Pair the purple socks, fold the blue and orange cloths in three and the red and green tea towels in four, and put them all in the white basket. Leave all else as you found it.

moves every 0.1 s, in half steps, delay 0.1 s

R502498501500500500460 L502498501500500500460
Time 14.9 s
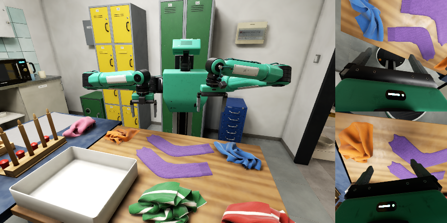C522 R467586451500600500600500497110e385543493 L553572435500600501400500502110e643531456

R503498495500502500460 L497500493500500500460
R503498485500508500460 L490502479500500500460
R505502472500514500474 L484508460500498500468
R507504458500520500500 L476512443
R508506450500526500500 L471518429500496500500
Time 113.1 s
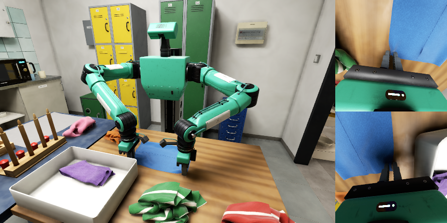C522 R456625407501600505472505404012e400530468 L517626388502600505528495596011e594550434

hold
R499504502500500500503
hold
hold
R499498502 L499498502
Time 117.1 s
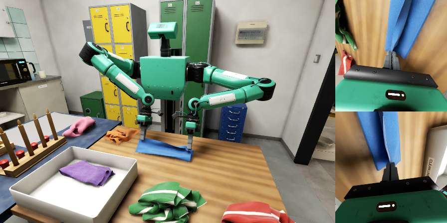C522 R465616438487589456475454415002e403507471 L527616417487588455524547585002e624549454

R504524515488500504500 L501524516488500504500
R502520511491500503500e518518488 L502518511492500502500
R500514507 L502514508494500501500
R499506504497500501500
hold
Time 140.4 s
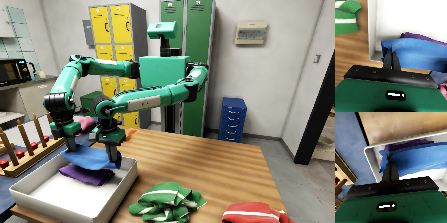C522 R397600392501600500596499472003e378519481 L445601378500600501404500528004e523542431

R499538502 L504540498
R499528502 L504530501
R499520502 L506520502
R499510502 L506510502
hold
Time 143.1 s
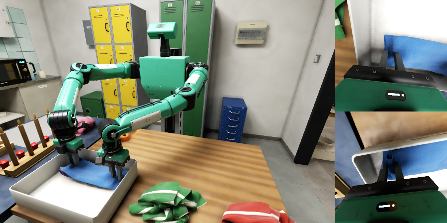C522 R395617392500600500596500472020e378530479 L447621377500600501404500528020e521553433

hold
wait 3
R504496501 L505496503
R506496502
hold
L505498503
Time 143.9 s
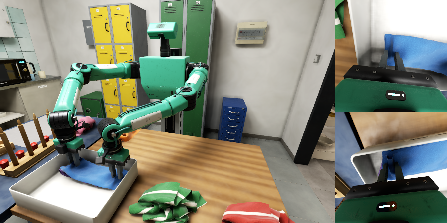C522 R396617392500600500596500472020e379530479 L447621378500600501404500528020e522553433

hold
R501498503500500500518 L504498501500500500518
R494498505 L510498500
R487498505 L517498500
R489498505 L516498499
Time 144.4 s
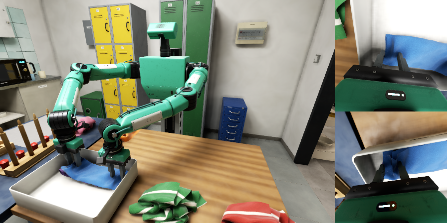C522 R395617393500600500596500472038e378530479 L448621377500600501404500528038e523553433

hold
hold
hold
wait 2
R501496503499500504486 L503496502497500498486
R501496503500500507500e514496490 L505496503496500495500
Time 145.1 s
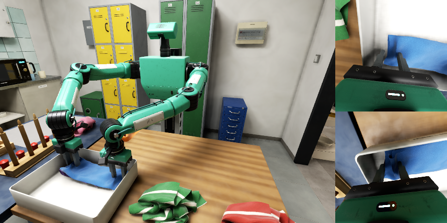C522 R394617393500600500596500472038e378530480 L449621377500600501404500528038e524553432

R501496503503500509500e522496486 L506496502497500491500
R499496502504500512500 L507496500496500488500
R496498502504500515500 L506496502496500485500
R497496505504500515500e520508485 L507496500496498485500
R497496505505500513500 L506496502496500488500
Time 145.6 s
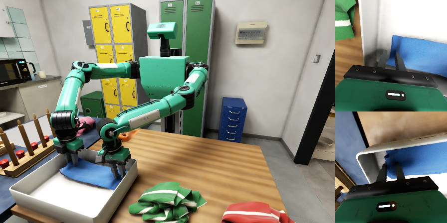C522 R393617393490599502595511472024e381528478 L450620377511599497405511528024e520552433

R494498505503500509500e511514491 L512498501497500491500
R491500506501500506500e502514497 L514498500497500493500
R488500506e498514499 L514500500
R489500505 L513500499
R492498504 L512500501
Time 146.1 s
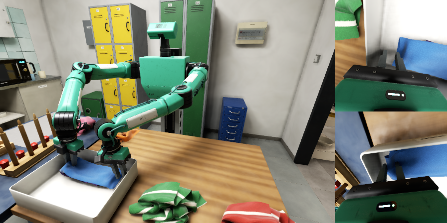C522 R390617394484599504595517472024e381529477 L453621376517598495406518528024e518551434

R494498505 L509500501
R495498504 L506500502
L506498502
hold
hold
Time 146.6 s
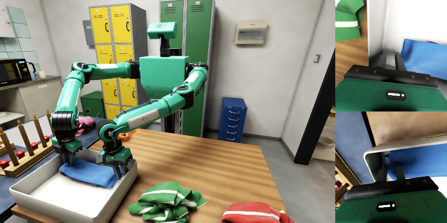C522 R389617394484599504595517472024e380529478 L454621376517598495406518528024e519551434

hold
R503488502 L502488504501500503500
R503480502498500499500 L502480504
R503468502498500496500 L503468502501500506500
R504460505497500493500 L499460504502500508500
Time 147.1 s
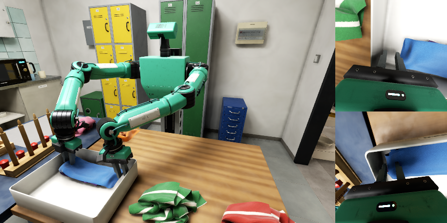C522 R389614394485599504595515472024e379527479 L454618376515599496405516528024e521550433

R504452505497500491500 L501450506502500508500
R505450506496502492500 L502448508502500508500e520474492
R510450507493504493500 L505448511500500510500
R513450509491506492500 L510448510496500512500
R518452512490508493500 L514450515496500512500
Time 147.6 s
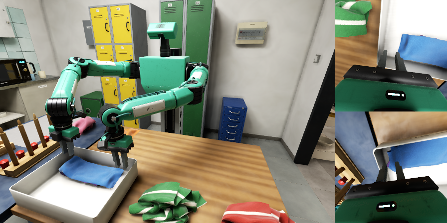C522 R391602396493600498595506469024e374521484 L454605377506600495404507528024e531544429

R521456515492508494500 L517452517496500509500
R521462515492506494500 L516460516497500508500
R518468512493504495500 L514468515497500508500
R514476512495502497500 L511476512498502506500
R512484508497502498500 L510482510499500504500
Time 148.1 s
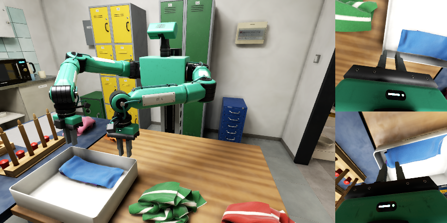C522 R395593399497600492593500465024e369516489 L458595380499600492404501528024e541541427

R508490506 L505490506
hold
hold
hold
L503498502
R504498505500500500510 L505498503500502500528
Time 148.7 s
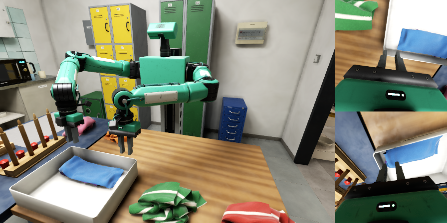C522 R396592399497600491593499464024e368515490 L458594381498600492404500528024e544540426

R510498514500498500500 L511494505499504502500
R520496528500496500500e495492507 L520492506498508503500
R530496545503492499500e492488512 L530488509497512508500
R540494559503488499500e488486518 L540484513498516511500
R546496571504486501500e484486523 L549480514498520511500e569498499
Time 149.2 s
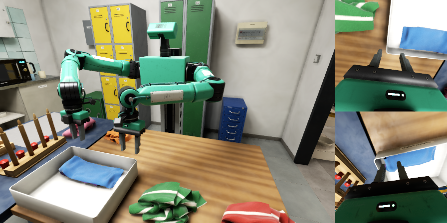C522 R400592406498600492595499468034e367512493 L463592382494599491406497534052e550540426

R549496577504486501500e484486523 L550480515496524512500e572496501
R552496580506484499500e485488521 L552480516496526512500
R552496580506484499500e490488518 L555482519496526512500
R552498580506482499500 L557480520496526512500
R552498580506482499500 L557480520495526514500
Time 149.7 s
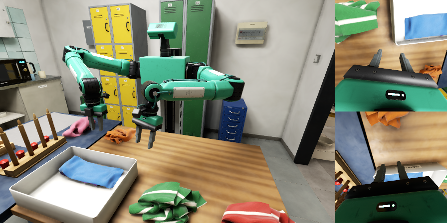C522 R413591426499600495598500482034e362507500 L476588386481598490417489555052e572540427

R550498578506482499500 L558482521495528514500
R548498575506480499500e498492506 L560486522494530515500
R544498567506482499500e499492504 L557488523493528517500
R540500562503486499500e504490501 L556488521491526520500
R538500558502490501500e504494498 L555490523490522522500
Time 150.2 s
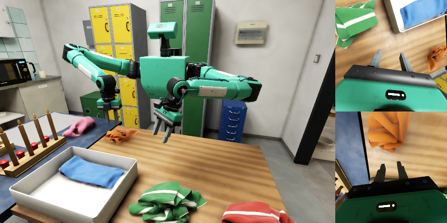C522 R426591445500600499600500498034e360505504 L491583392464593491436483575052e594543433

R537502555502490501500e506496495 L556488524489522524500
R537504555502492501500 L558490525489522524500
R535506555499492502500 L559490524489522524500
R536506554499490502500 L558488525489520524500
R534508553502490501500 L558488528490520525500
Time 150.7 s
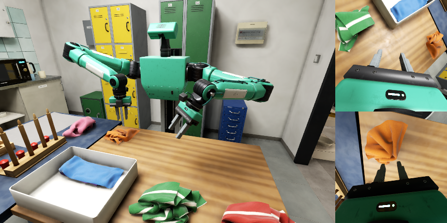C522 R435593460498600499600502507034e361503503 L507581398443582490457480588052e617548447

R533512552502490501500e517494483 L558490528490522525500
R531514550500490500500 L557490527489522524500
R530514548499490502500 L555488526487522525500
R528514544499492502500 L552488526487522525500
R526516540500492500500 L548492526489522524500
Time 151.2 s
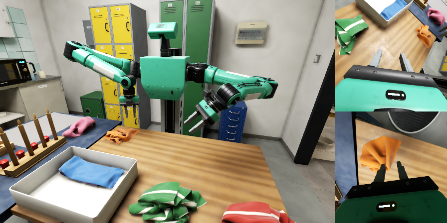C522 R445596474497600499599503516034e366502498 L524578405423564496481483597052e637549468

R523520538502490501500 L543492525489522524500
R519522532502490501500 L539490522489522524500
R517522529499490502500 L534490521487522525500
R513524523499492502500e519508476 L526492518487522525500
R509528518500492500500e516512480 L519492515489520524500
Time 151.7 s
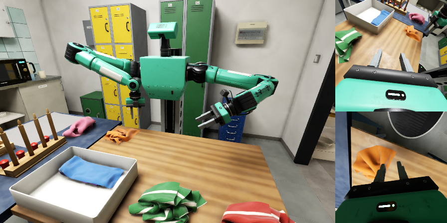C522 R450602481496600499597505524034e370504493 L533576410412547505501491600052e643548477

R505536511500492500500 L512492511488518521500
R502546508500492500500 L504494508490516518500
R501552506 L499494504495510511500
R501556503 L498496503
R499546502
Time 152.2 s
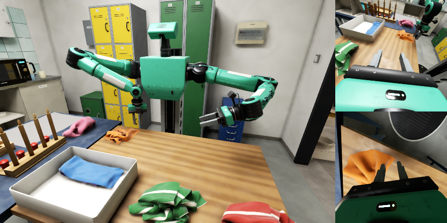C522 R451615483495600499595505530034e374513486 L536575411407534514515500599052e643550478

R499534502
R499516502
hold
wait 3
R496500502 L498498503
L496498502
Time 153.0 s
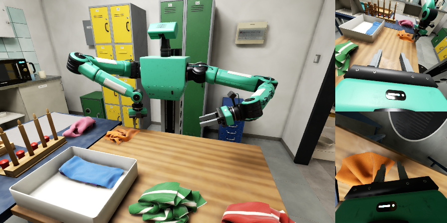C522 R451620483495600499595505530034e374517485 L536575412407534514515500599052e643550478

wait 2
L498498503
hold
R498502503
R498506503
R498510503
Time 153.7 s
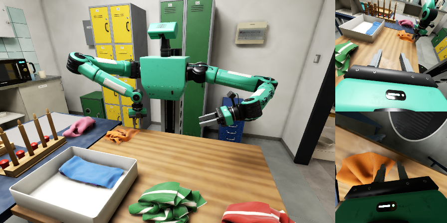C522 R450620483495600498595505530034e374517485 L535575412407534514515500599052e643550478

R498516503e510506492
R499518504e508508491
R499516504e503516495
R497514505e502512497
R498512503e502510497
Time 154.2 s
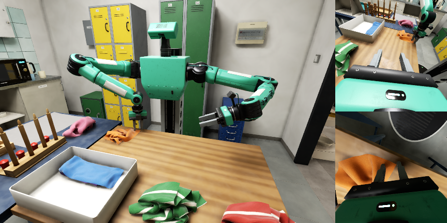C522 R450624483495600498595505530034e375519483 L535575412407534514515500599052e643550478

R499506502
hold
hold
R499506502499500502490
R499506502499500502490
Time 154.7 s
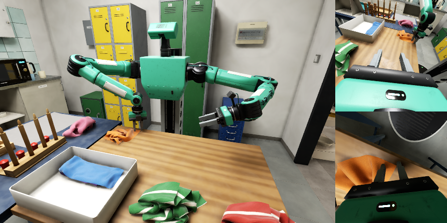C522 R450625483496600499595504530034e375520483 L535575412407534514515500599052e643550478

R499506502499500502490
R494506501499500502497
hold
hold
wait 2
R494506501499500502490
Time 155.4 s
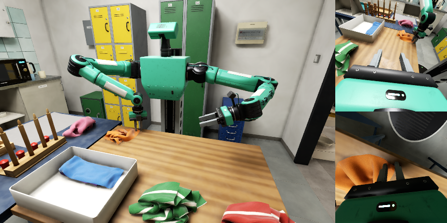C522 R451625484496600498595504530022e375520483 L535575412407534514515500599052e643550478

hold
R497508501500500500497
R497508501500500500494
R499508502500500500504
hold
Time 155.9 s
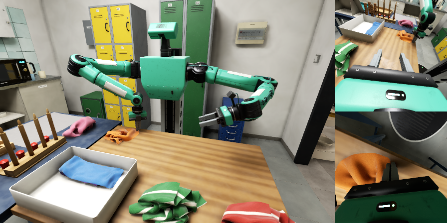C522 R450625483495600498595505530003e375520483 L535575412407534514515500599052e643550478

hold
hold
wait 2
R497508501500500500494
R497508501500500500494
hold
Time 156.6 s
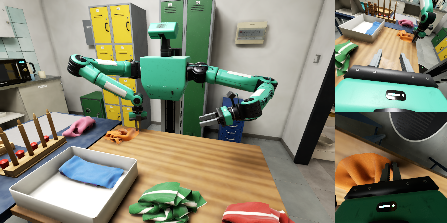C522 R450625483495600498595505530003e375520483 L535575412407534514515500599052e643550478

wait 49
R498496503
R498484503
R501464503
R501450503
R501442503498506499500
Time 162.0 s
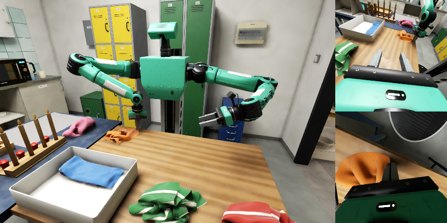C522 R450620483495600498595505530002e374515485 L535575412407534514515500599052e643550478

R500440500498512496500
R502444497497518493500
R505450493498522492500e485470526
R506454487498526492500
R511456481496526492500
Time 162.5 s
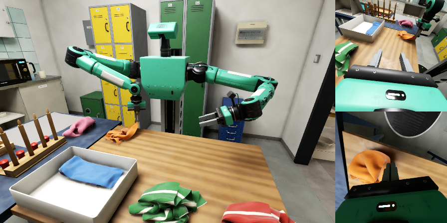C522 R451607482499600497598501518002e370508491 L535575412407534514515500599052e643550478

R512460479496526492500
R511462476497526491500
R512462472497526491500
R515462471497524491500
R516462470497524491500
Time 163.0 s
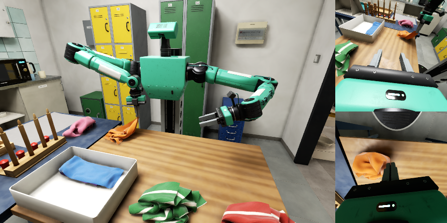C522 R454596476506600494600494493002e368504495 L535575412407534514515500599052e643550478

R516464470497526491500
R514464469496526492500e507482505
R514464469496526492500
R516462470496526492500
R514462473497524491500
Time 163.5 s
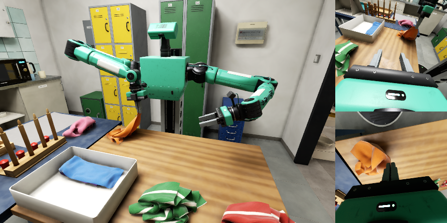C522 R459587467511599489595486471002e369500497 L535575412407534514515500599052e643550478

R511460474498524489500
R511460476501524488500
R510460478505524486500
R512458479506522485500e495494507
R511458476503522485500
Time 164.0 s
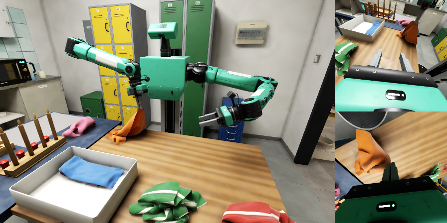C522 R462576460518597486584477450002e369497498 L535575412407534514515500599052e643550478

R511458476503522485500
R511460476506522485500
R511460476506522485500
R511458476506522485500
R511458476506522485500
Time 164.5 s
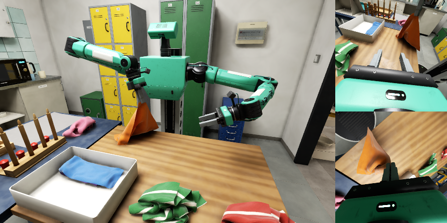C522 R466566453528595486568470433002e368496500 L535575412407534514515500599052e643550478

R511458476505522486500
R511458476505522486500e505488503
R510458478504522483500
R510458478504524483500
R510458478506524485500
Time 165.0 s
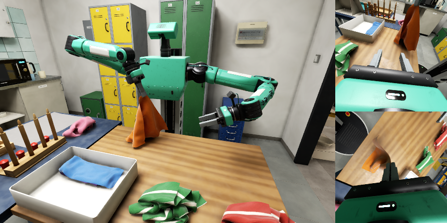C522 R469555446538591484548466420002e368494501 L535575412407534514515500599052e643550478

R510458478505522486500
R510458478505522486500
R512458479506522485500
R511458481506522485500
R511458481503522485500
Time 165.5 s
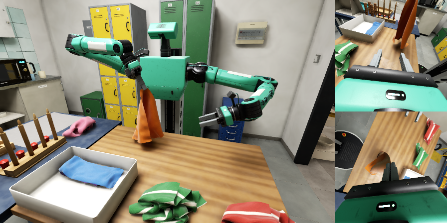C522 R473543439547586479523466409002e369492501 L535575412407534514515500599052e643550478

R511458481506522485500
R511458484506522485500e510486500
R511458484509520484500e510486500
R510458485511518484500
R510458485513518485500
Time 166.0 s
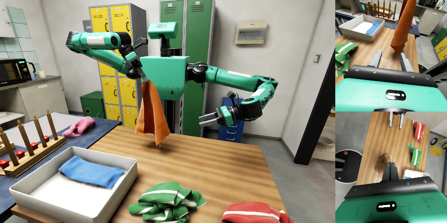C522 R476533434553581475502469405002e371489501 L535575412407534514515500599052e643550478

R509458487513518485500
R511458488513518485500
R511458488513518485500
R511458488513518485500
R510458490511516484500
